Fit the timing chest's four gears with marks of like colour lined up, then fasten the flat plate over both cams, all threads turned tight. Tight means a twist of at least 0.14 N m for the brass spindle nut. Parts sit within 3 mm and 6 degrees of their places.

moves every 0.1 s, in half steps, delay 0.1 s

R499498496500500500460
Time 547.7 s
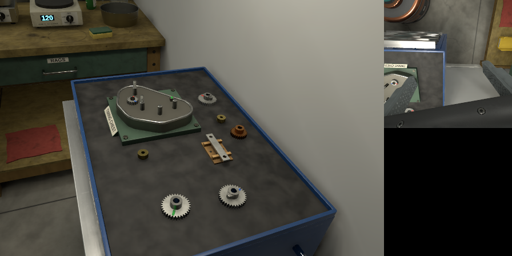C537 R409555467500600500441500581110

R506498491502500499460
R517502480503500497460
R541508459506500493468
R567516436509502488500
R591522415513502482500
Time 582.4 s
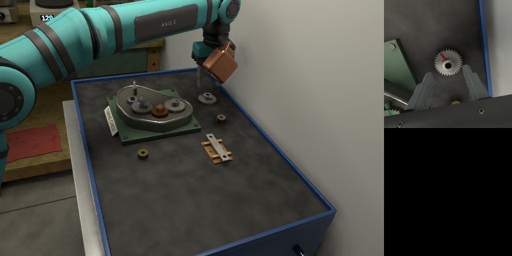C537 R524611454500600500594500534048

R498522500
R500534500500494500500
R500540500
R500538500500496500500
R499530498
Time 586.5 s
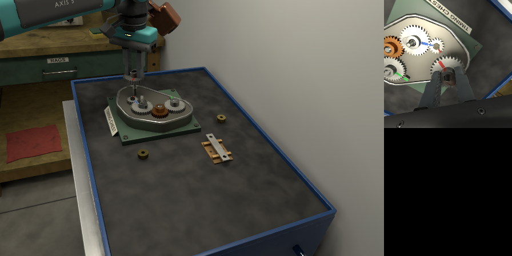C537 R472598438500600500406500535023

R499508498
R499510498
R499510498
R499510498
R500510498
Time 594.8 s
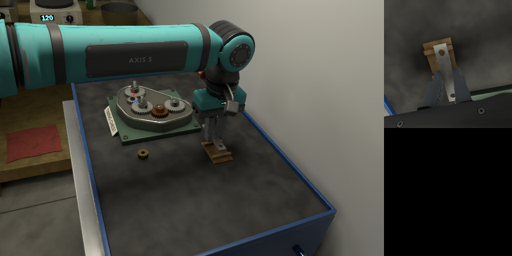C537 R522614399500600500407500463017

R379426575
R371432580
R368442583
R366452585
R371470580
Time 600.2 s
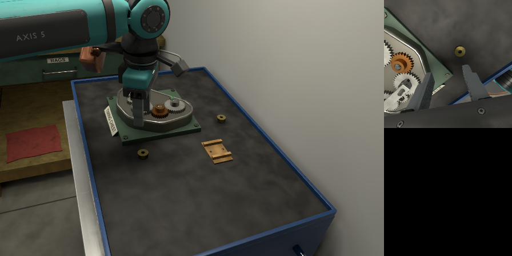C537 R482603393500600501493501400048

R503540478498466500500
hold
hold
R498500500
hold
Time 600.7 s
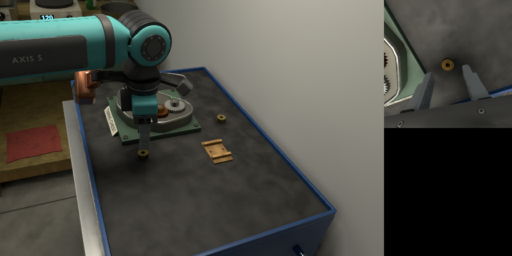C537 R484611387500600500520500402048

hold
hold
R498512500
R498526500
R496544499
R496550499
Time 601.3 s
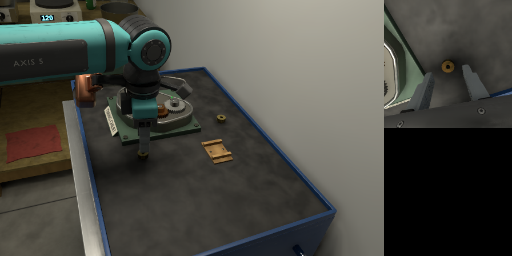C537 R484614387500600500520500402048

R496546499
R499536498
R499524498
R499514498
hold
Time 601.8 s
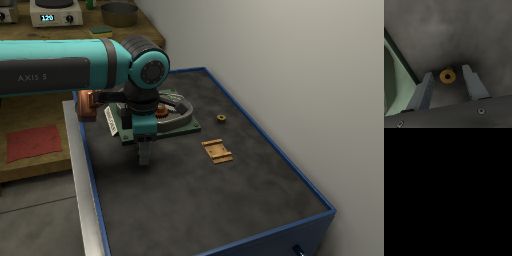C537 R483623387500600500520500402048

hold
hold
R498498500500500500460
R498498500500500500460
R498498500500500500460
R498498500500500498475
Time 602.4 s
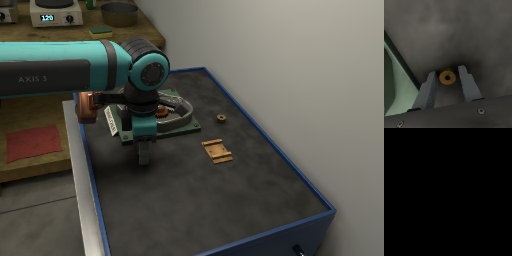C537 R483624387500600500520500402025

R498494500
R498482500500498500500
R499464504500496500500
R496434524500490500500
R492410550500486500500
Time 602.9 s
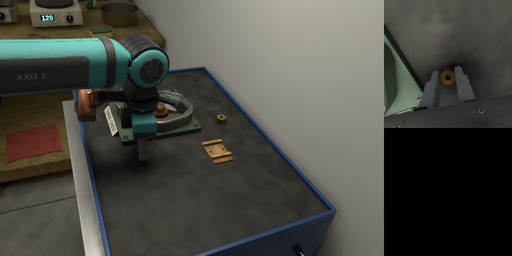C537 R483621387500600500520500402024

R486400581500480500500
R485406603500476500500
R483424613500472500500
R483442611502472500500
R485466595502476500500
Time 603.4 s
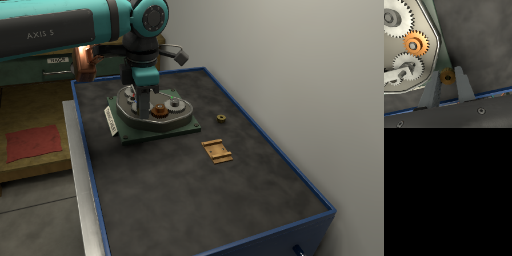C537 R482604402500600499533499406024

R487484577502480500500
R492502550500486500500
R495510528500490500500
R498510510
R498504501
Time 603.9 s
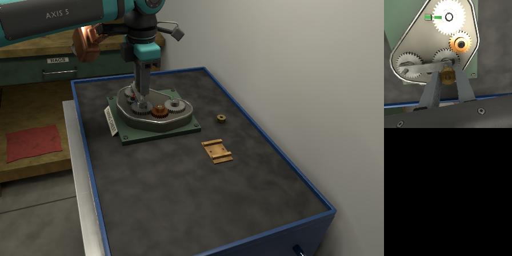C537 R479599420500600499548499412024

hold
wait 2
R499500498
R499504498
R499508498
R498508500
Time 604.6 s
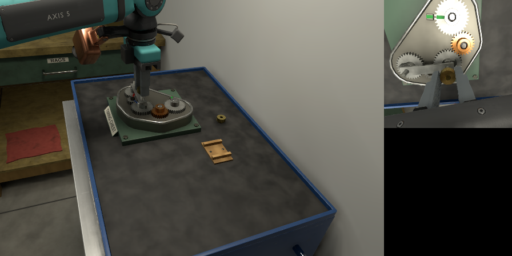C537 R479600420500600500549500413024

R500508500
R500508500
R500510498
R499510498
hold
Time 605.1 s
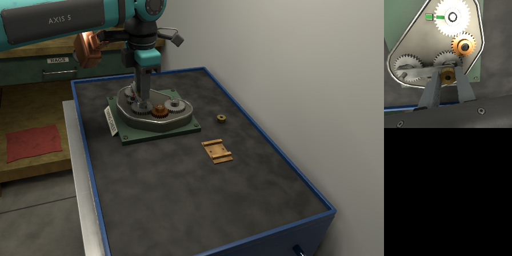C537 R479603420500600500549500413024

R499502498
R499502498
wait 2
R499500498500544500500
R499500498500590500500
R499498498502624500500
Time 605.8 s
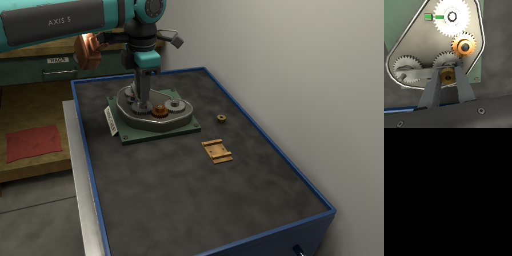C537 R479603420500600500544500410024

R499498498502632500500
R499498498502634500500
R499498498500632500500
R499498498500632500500
R499498498500632498500
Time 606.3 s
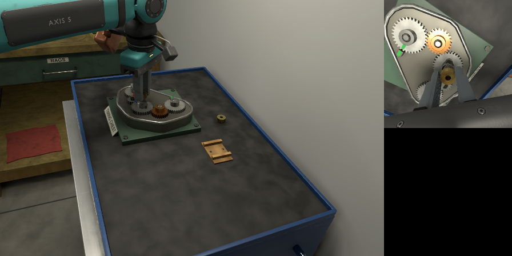C537 R479604420500600500450500413024

R499498498500632498500
R499498498500632498500
R499498498500634500500
R499498498500634498500
R499498498500632498500
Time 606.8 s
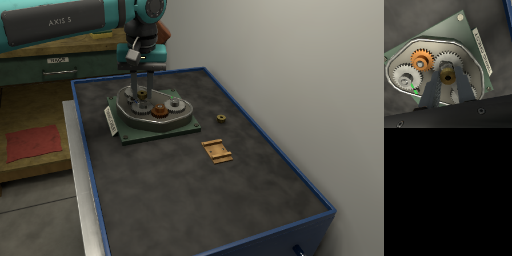C537 R479604420500600500400500497024

R499498498500632498500
R499498498500632500500
R499498498500634500500
R499498498500632500500
R499498498500632500500
